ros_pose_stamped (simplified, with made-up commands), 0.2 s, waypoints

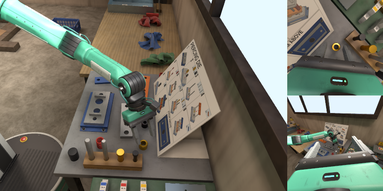R 451 -312 411, 77 62 -15, 63 -77 11, 110. L 778 -89 58, 30 -35 -89, -75 -66 0, 54. Camera 785 -515 671, -4 72 -69, 99 11 5
right_pose: {position: {x: 0.4508, y: -0.3119, z: 0.4114}, orientation: {x: -0.700, y: -0.291, z: -0.626, w: 0.181}}
right_gripper: {position: 0.1100}
left_pose: {position: {x: 0.7777, y: -0.0891, z: 0.0582}, orientation: {x: 0.884, y: -0.403, z: 0.214, w: 0.098}}
left_gripper: {position: 0.0535}

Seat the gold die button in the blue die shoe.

right_pose: {position: {x: 0.4508, y: -0.3119, z: 0.4114}, orientation: {x: -0.700, y: -0.291, z: -0.627, w: 0.181}}
left_pose: {position: {x: 0.7724, y: -0.0935, z: 0.0312}, orientation: {x: 0.884, y: -0.402, z: 0.217, w: 0.099}}
